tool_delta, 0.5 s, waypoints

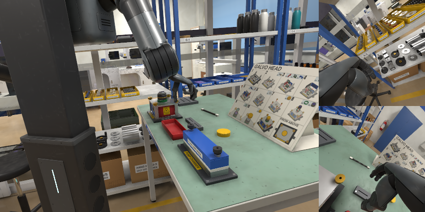R 103 247 966, 0 100 0, 98 0 20, 69, tips 17 4 124, 27 89 125, 6 90 124, -13 40 67. L -592 289 1116, 1 100 0, 46 -1 -89, 12, tips 16 -32 123, 25 -61 124, 6 -61 125, -13 -40 67. Base. Camera 377, -2 28 96, 100 8 0

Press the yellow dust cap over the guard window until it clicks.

R330586551500500570501t500500500i500500500m500500500r500500499 Lt500500500i500500500m500500500r500500500 B500500500
